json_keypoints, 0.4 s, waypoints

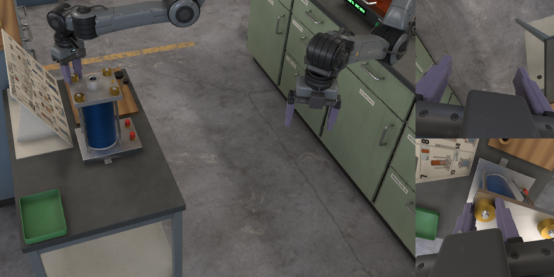R 180 -777 266, 0 0 -100, -84 54 0, 32. L 461 -55 404, 0 0 -100, 0 -100 0, 94. Base. Camera 1428 -233 1191, -74 -6 -67, -11 99 4
{"right": {"points": [179.7, -776.8, 386.3, 201.4, -790.5, 266.3, 157.9, -762.7, 266.4]}, "left": {"points": [460.5, -54.7, 524.3, 460.6, -111.7, 404.3, 460.6, 2.3, 404.3]}, "base": [0.0, 0.0, 0.000]}

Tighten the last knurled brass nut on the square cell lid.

{"right": {"points": [180.0, -777.0, 386.6, 192.2, -792.4, 266.6, 168.1, -761.4, 266.6]}, "left": {"points": [461.0, -54.8, 524.6, 461.1, -111.7, 404.6, 461.1, 2.3, 404.6]}, "base": [0.2, 0.0, 0.000]}
